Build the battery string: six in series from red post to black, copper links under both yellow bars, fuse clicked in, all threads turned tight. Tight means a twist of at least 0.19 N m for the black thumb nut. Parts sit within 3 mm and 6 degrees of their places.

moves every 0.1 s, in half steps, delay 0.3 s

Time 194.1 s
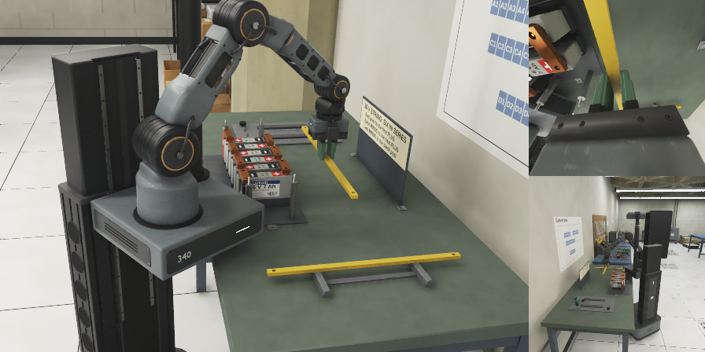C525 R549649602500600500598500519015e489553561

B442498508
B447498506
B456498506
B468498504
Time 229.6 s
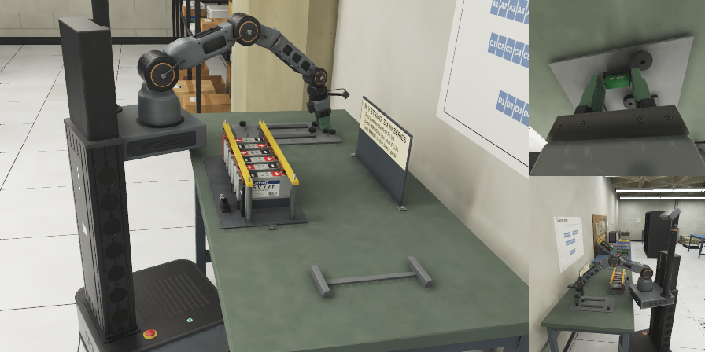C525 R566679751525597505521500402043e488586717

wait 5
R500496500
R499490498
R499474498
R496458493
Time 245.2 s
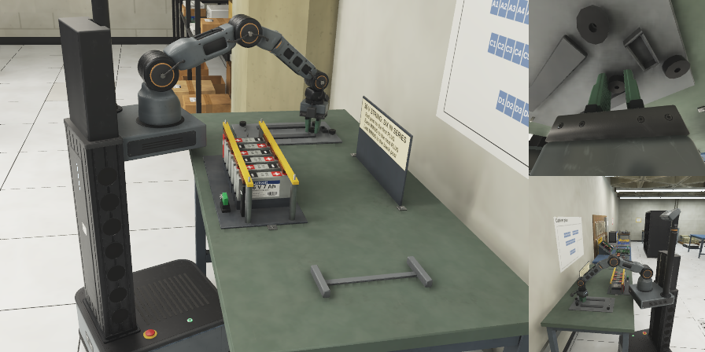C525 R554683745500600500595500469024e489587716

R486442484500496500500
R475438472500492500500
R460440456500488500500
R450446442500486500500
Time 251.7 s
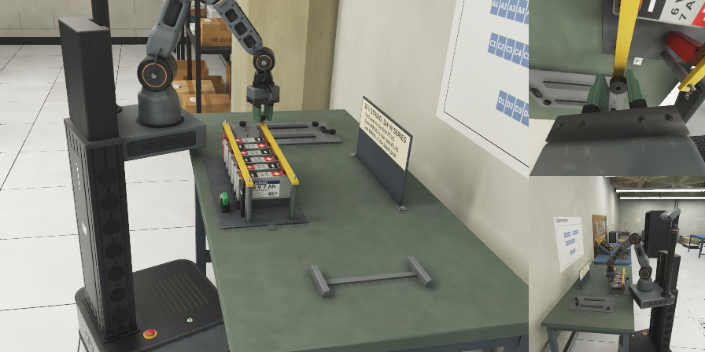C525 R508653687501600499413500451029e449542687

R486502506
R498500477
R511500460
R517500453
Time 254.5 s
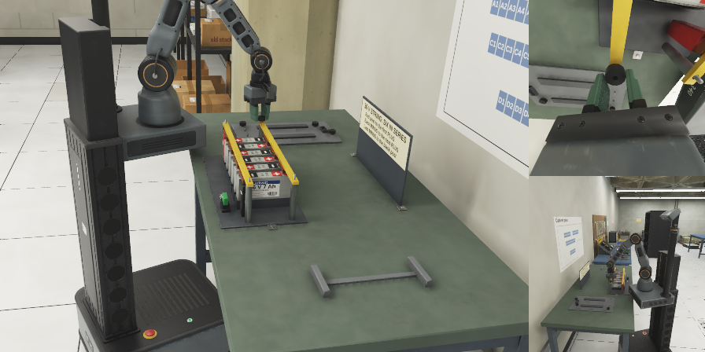C525 R504654690501600500413501451029e447541688

R523500456
R520500474
R514500496
R504500522
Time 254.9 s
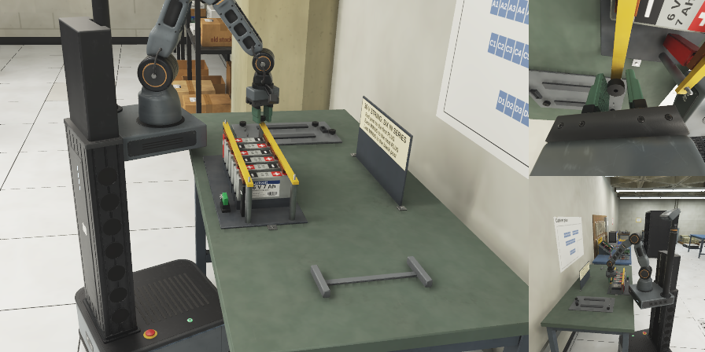C525 R508654683501600500413501451029e450542685

R489500539
R481500547
R477500544
R480500526
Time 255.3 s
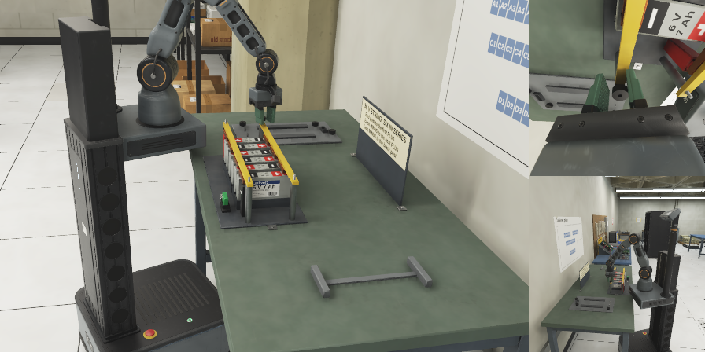C525 R508654685500600500413500451029e450542686

R486500504
R496500478
R511498461
R519500453
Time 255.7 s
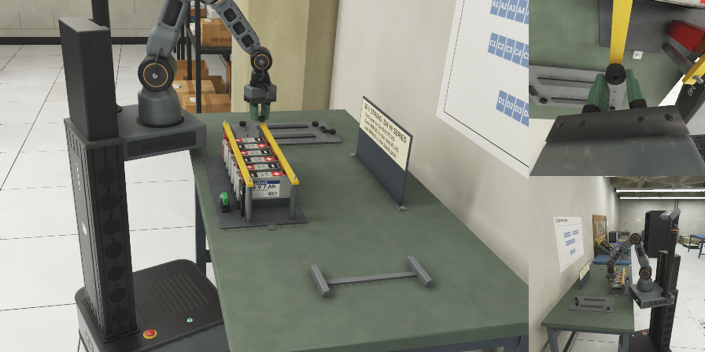C525 R504654690501600500413501451029e447541688

R523500456
R520500474
R514500494
R502498521
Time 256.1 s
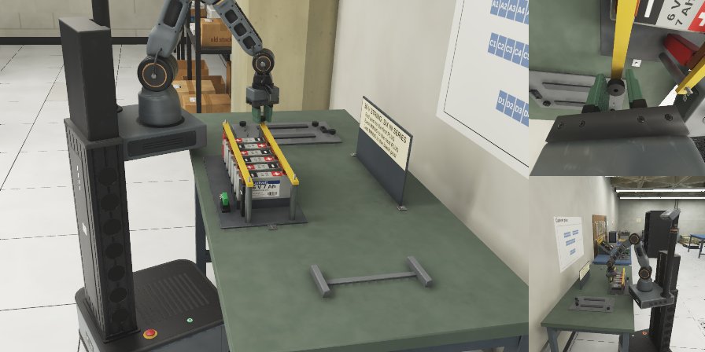C525 R508654683501600500413501451029e450542685

R489500540
R481500547
R479500544
R480500526
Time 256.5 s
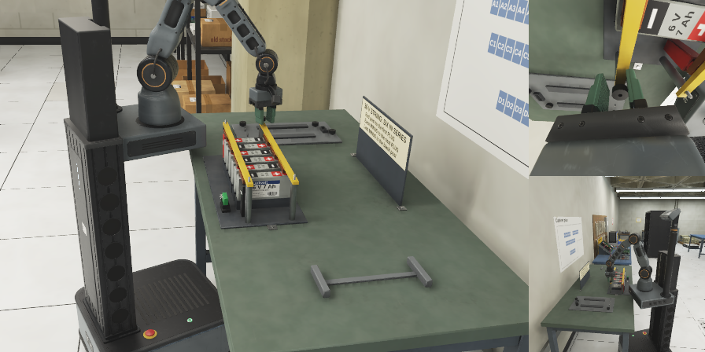C525 R508654685500600500413500451029e450542686

R486498504
R496500478
R509500461
R517500453
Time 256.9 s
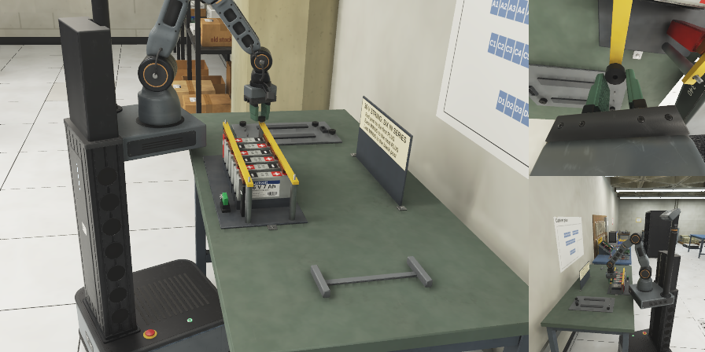C525 R504654690501600499413500451028e447541688

R523500456
R520500472
R514500494
R502500521
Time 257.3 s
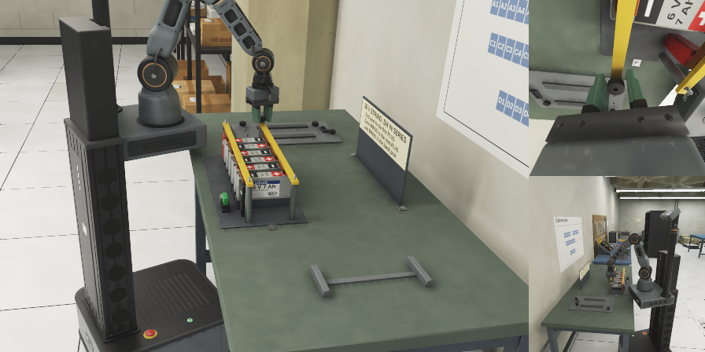C525 R508654683501600500413501451029e450542685

R491500541
R479500552
R472500555
R479500531
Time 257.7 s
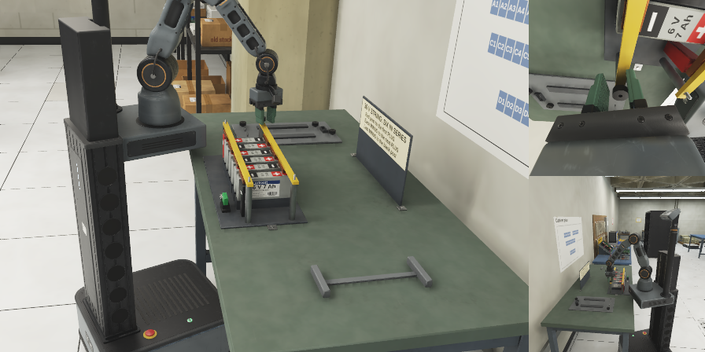C525 R509654683501600499413500451029e450542686

R486500506
R497500481
R508500463502500501472
R515500469
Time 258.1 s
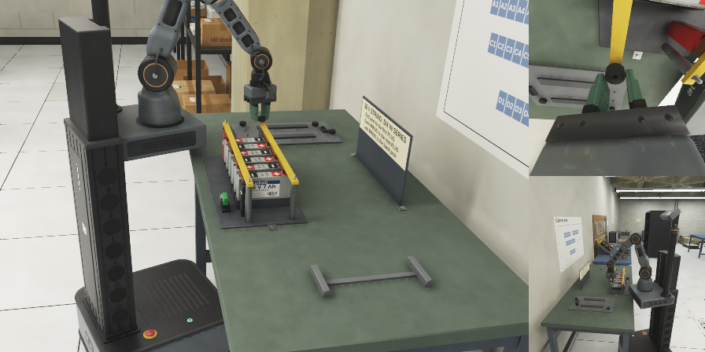C525 R504654690501600499413500451028e447541688

R513500485
hold
hold
hold
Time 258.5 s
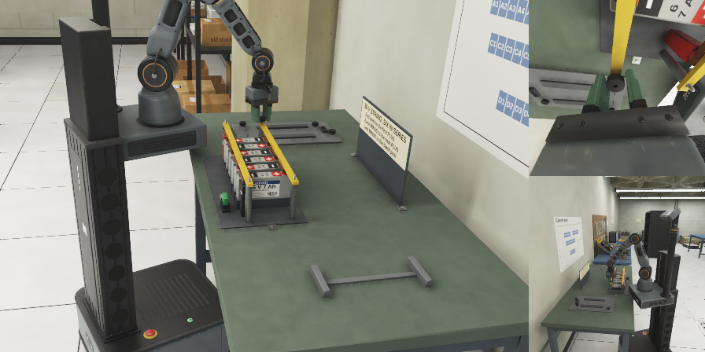C525 R507654686501600500413501450027e449542686

hold
R500500500
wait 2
R500500500500522500500
R500500500500546500500
R500500500500576500500
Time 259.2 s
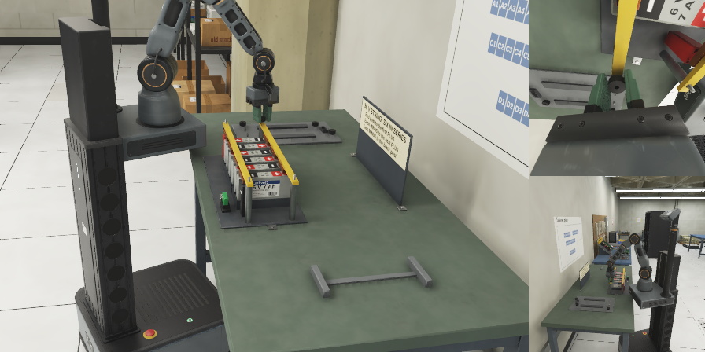C525 R507654686501600500413501451024e449542686

R500500500500596500500
R500500500500604500500
R500500500501606498500
R500500500501604498500
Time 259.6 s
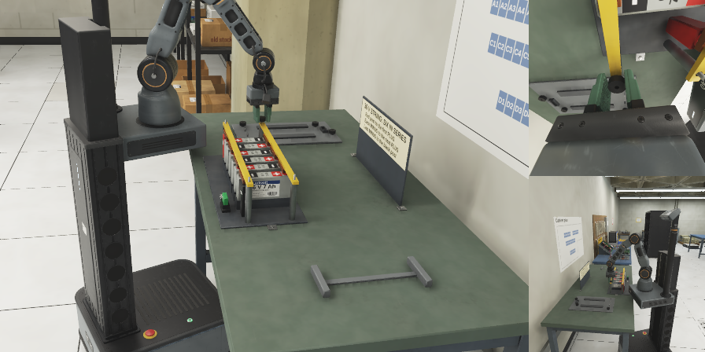C525 R507654686500600500401500487025e449542686

R502500501500602500500
R502500499500586500500
R501500498501564498500
R501500498501538498500
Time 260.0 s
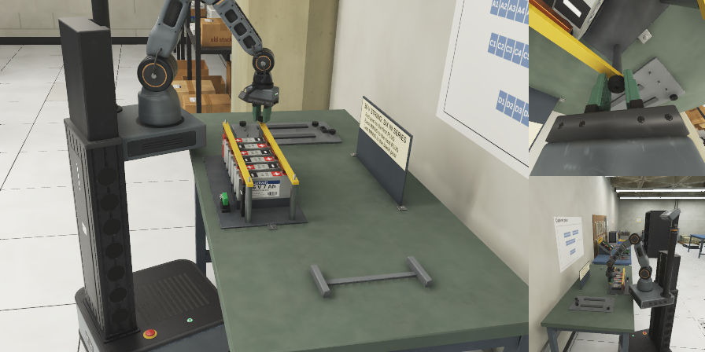C525 R507654686500600500423500564024e449542686

hold
hold
hold
R502500501500526500500
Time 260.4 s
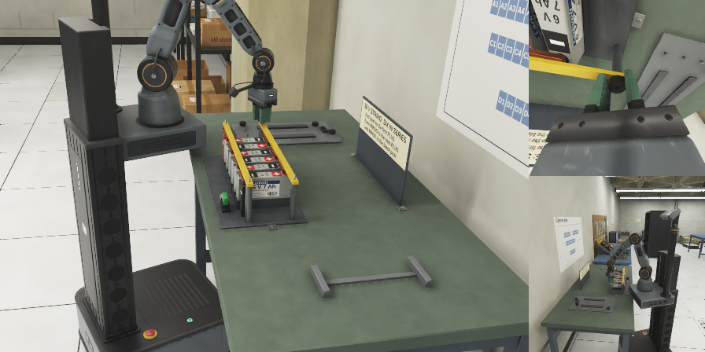C525 R507654686501600500445500584025e449542686

R502500501500550500500
R502500499500556500500
R501500498500548500500
R501500498500530500500
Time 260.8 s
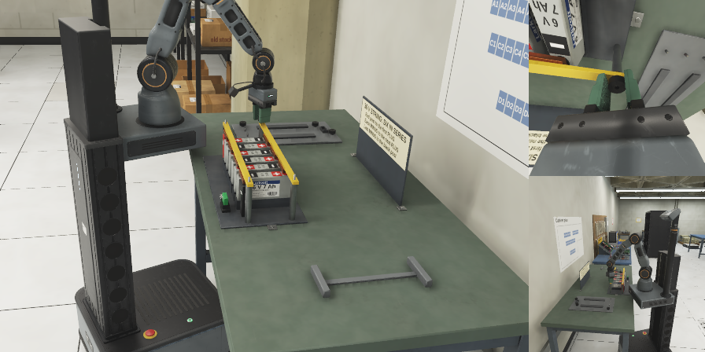C525 R507654686501600500455500590025e449542686

hold
R501500498500506500500
hold
hold
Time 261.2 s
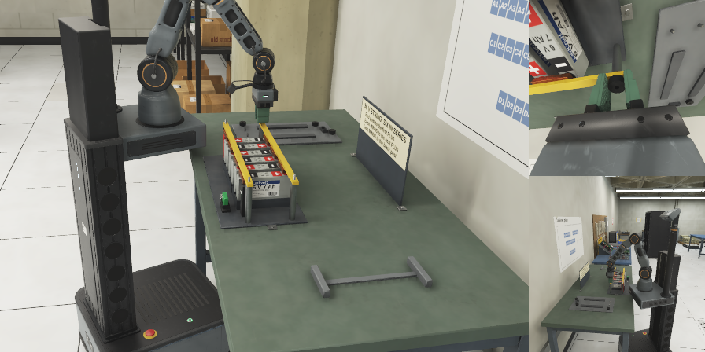C525 R507654686501600500481500598023e449542686

R501500498500504500510
hold
hold
hold
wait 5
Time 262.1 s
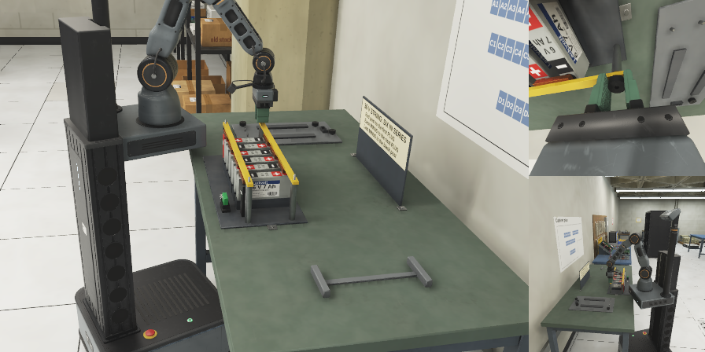C525 R507654686500600500482500598023e449542686

hold
R499498502
R500496500
R499484502498498499505
R501466504498496499500
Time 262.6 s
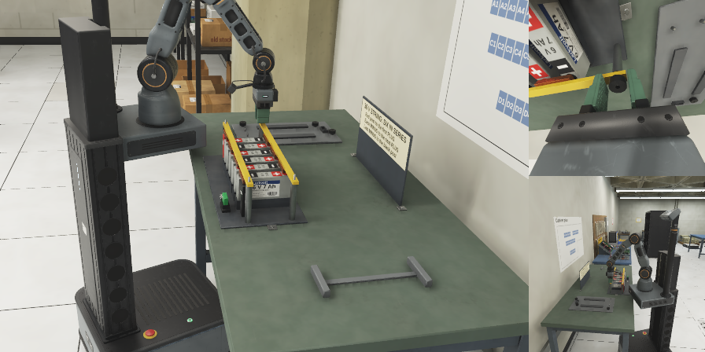C525 R507654686501600500483500599033e449542686

R498454516500488500500
R495452532500476500500
R493462554500460500500
R491480576500442500500
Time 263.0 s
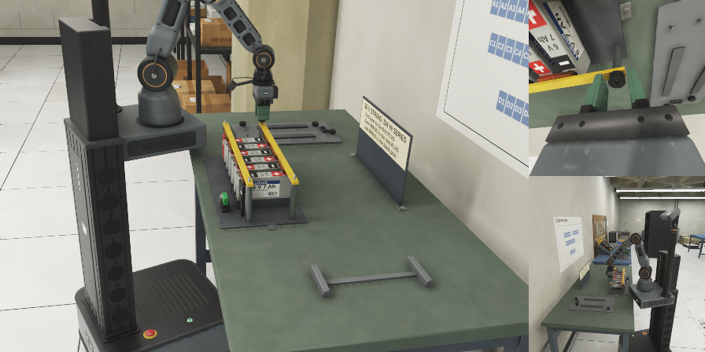C525 R507647687501600500479501598038e444540687

R491504591501430502500
R489522599501424502500
R488532603500422500500
R487536604500420500500
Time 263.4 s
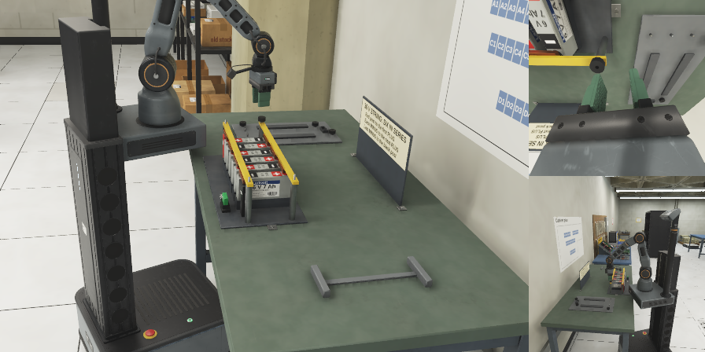C525 R505642700501600500449501586038e440539690

R488540603502420501500
R488542601502422501500
R488542603502422501500
R487542604502422501500
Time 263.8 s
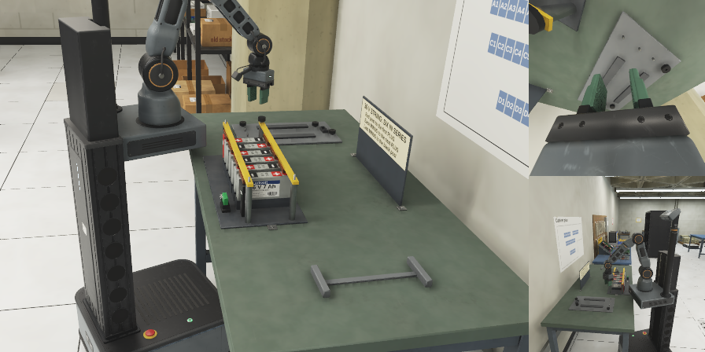C525 R502649721500600499411501545038e446542698

R490542603502422501500
R488542603500420500500
R488542603500422500500
R487544604502420501500
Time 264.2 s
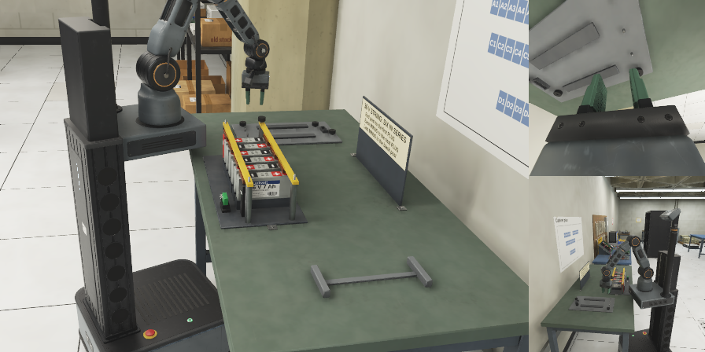C525 R499658743500600500401500489038e453547710

R490542603502422501500
R489540599500426500500
R490536587500434500500
R493528569502448501500
